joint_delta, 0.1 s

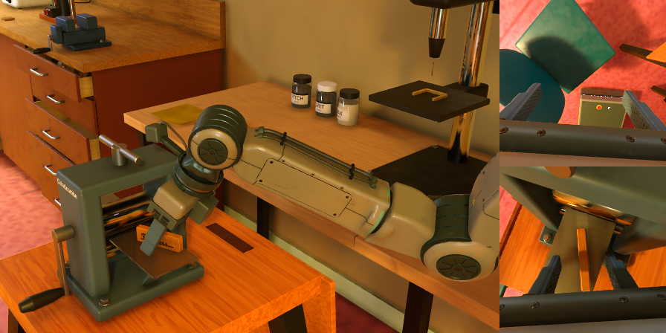R joints 17 25 98 16 -87 20, 636 -431 981, 47 -15 -87, -31 -95 0, 59. L joints 47 0 67 0 -114 0, 725 239 1031, 0 0 -100, 0 -100 0, 110. Torso joints 878. Camera 389 322 1453, 13 -90 -41, -99 -15 0

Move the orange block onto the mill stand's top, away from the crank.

R500500499500500500460 L500500499500500500500
